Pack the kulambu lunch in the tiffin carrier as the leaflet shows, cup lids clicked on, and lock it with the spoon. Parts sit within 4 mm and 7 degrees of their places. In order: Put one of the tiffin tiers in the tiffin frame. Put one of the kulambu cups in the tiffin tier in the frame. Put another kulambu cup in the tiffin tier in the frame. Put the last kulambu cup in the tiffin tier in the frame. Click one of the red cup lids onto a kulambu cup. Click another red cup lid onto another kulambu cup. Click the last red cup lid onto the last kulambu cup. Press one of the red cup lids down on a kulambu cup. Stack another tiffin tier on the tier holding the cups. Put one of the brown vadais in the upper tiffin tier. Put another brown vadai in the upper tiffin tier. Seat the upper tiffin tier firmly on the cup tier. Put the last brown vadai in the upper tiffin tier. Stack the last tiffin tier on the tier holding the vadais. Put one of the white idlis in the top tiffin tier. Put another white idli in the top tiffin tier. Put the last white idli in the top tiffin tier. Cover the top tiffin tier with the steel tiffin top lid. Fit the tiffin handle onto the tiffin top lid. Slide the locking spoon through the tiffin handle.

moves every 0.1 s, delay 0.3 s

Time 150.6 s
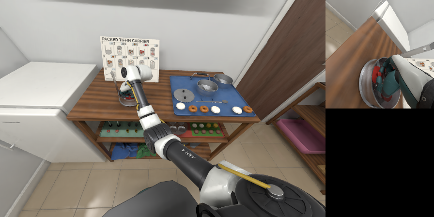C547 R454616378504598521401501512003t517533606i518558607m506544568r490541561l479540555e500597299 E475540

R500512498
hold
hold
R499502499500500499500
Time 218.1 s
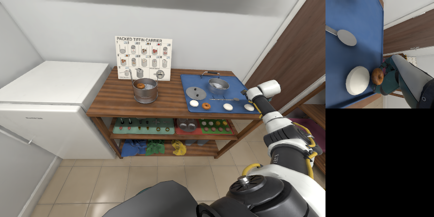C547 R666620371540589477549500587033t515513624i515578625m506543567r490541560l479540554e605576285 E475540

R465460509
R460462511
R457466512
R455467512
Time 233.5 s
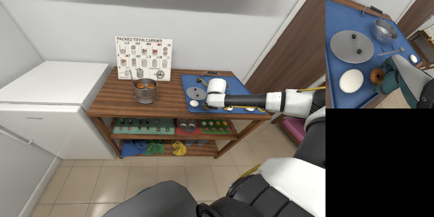C547 R576620369490599502575506565032t515514625i515578625m506543568r490540560l479540555e606539289 E475540

R470468522500487499500
R464469525499483499500
R464471523499481500500
R466472521500481501500
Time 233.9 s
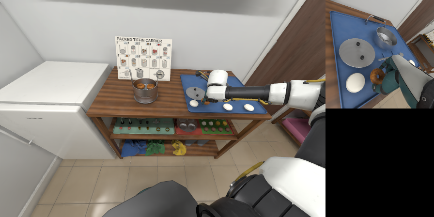C547 R571609374490599502570506571032t515514625i515578625m506544566r491541559l479540553e604533290 E475540

R469474517500482501500
R470475515500481500500
R470476514500481500500
R471478513500481500500
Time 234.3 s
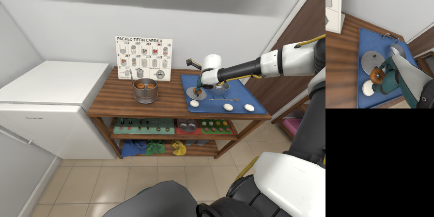C547 R557598383490599498549507587032t515514625i515578625m506544566r491541559l479540553e587512297 E475540

R471478511500481500500
R472478509499481500500
R477482506500485500500
R488490502
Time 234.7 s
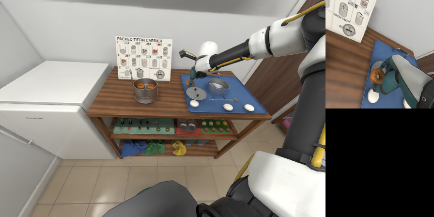C547 R545589389492600495523507597032t515514625i515578625m506544566r491541559l479540553e573502300 E475540

R497497499500498501500
hold
hold
hold
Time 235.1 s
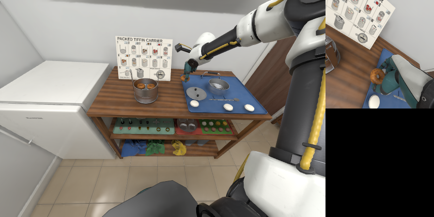C547 R538584392493599493506508599032t515514625i515578625m506544566r491541559l479540553e562497301 E475540

hold
hold
R511500495501504500500
R523502492501508500500
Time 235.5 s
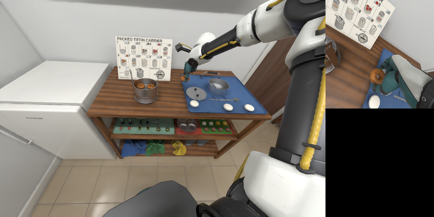C547 R538584392492599493506508599032t515514625i515578625m506544566r491541559l479540553e562497301 E475540

R531506487500513500500
R533508483500517500500
R530510482501519500500
R527510482501519500500
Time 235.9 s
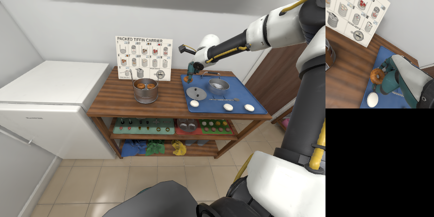C547 R544585390491599494514507599032t515514625i515578625m506544566r491541559l479540553e569499299 E475540

R525511482501519499500
R524512482500519499500
R524514482500519500500
R524515481500519500500
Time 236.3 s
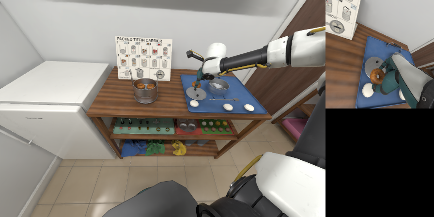C547 R556590384490599497540506591032t515514625i515578625m506544566r491541559l479540553e585507295 E475540

R524518481500518500500
R523520482500516500500
R520523484500512499500
R517523487500508499500
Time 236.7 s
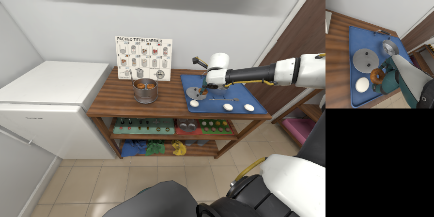C547 R567597376490599501564506577032t515514625i515578625m506544566r491541559l479540553e597518291 E475540

R512522490500504500500
R508521492
R505519494
R502517496500500499500
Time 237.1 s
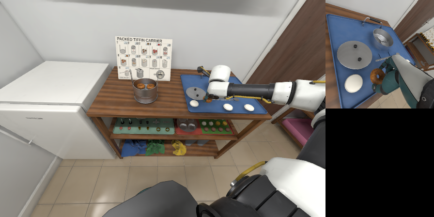C547 R574606371490599503574506566032t515514625i515578625m506544566r491541559l479540553e606534288 E475540

R500514498
R500511499
R500508499
R500505499
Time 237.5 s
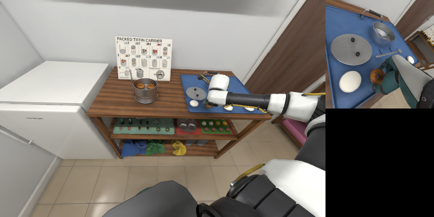C547 R577616369490599503575506566032t515514625i515578625m506544566r491541559l479540553e608542286 E475540

hold
hold
R499498499
hold
